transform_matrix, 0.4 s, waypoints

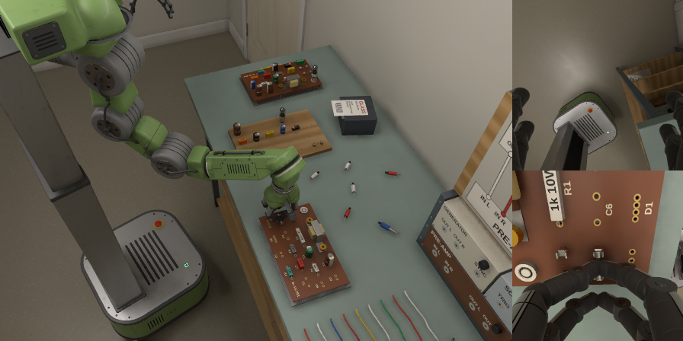R 341 -477 47, 5 12 -99, -96 29 -1, 0, tips 18 -3 146, 18 7 145, -18 6 147, -18 -6 147. L 440 449 190, 0 0 -100, 80 -60 0, 126, tips 18 74 147, 18 -74 147, -18 -74 147, -18 74 147. Base. Camera -131 -1035 1124, 37 52 -77, 81 -58 -1
right matrix: -0.291 -0.955 0.046 0.341 -0.948 0.295 0.123 -0.477 -0.131 -0.008 -0.991 0.047; gripper: 0.000; thumb: 0.018 -0.003 0.146; index: 0.018 0.007 0.145; middle: -0.018 0.006 0.147; ring: -0.018 -0.006 0.147
left matrix: 0.595 0.804 0.001 0.440 0.804 -0.595 0.001 0.449 0.001 0.001 -1.000 0.190; gripper: 0.126; thumb: 0.018 0.074 0.147; index: 0.018 -0.074 0.147; middle: -0.018 -0.074 0.147; ring: -0.018 0.074 0.147
base: 0.000 0.000 0.000

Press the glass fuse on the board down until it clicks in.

right matrix: -0.291 -0.956 0.043 0.341 -0.946 0.294 0.139 -0.476 -0.145 0.000 -0.989 0.051; thumb: 0.018 0.001 0.144; index: 0.018 -0.001 0.143; middle: -0.018 -0.004 0.143; ring: -0.018 0.004 0.143
left matrix: 0.595 0.804 0.000 0.440 0.804 -0.595 0.003 0.448 0.002 -0.002 -1.000 0.190
